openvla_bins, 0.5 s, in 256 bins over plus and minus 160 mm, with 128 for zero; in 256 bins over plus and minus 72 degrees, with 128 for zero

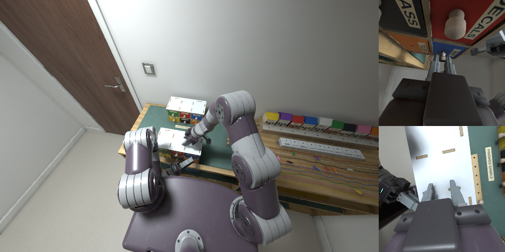R -25 93 792, -50 43 75, 20 -79 59, 40. L 9 216 780, 84 -44 33, 0 -59 -81, 16. Base. Camera 869, 0 -59 -81

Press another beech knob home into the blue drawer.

128 128 128 128 128 128 109 127 127 129 128 128 128 0 128 128 128
